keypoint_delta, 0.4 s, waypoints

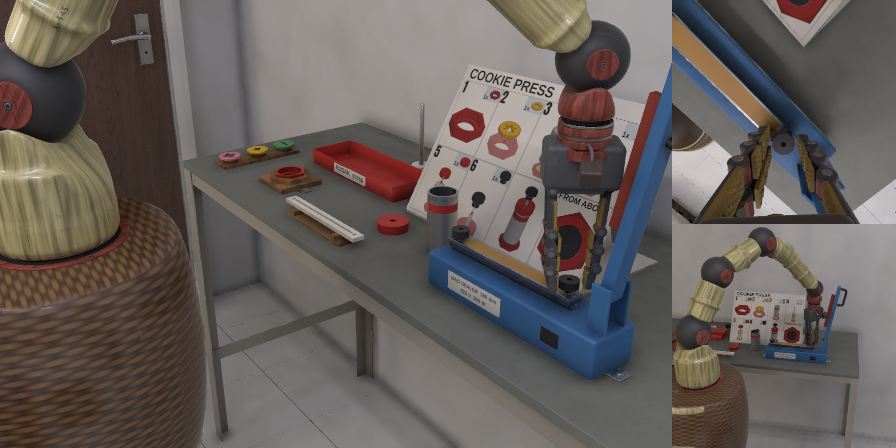R 291 456 855, 1 100 0, 99 -1 -15, 33. Base. Camera 1385, -1 40 91, 100 3 0

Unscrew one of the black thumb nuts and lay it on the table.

R499500500516501530485501469 B500500500
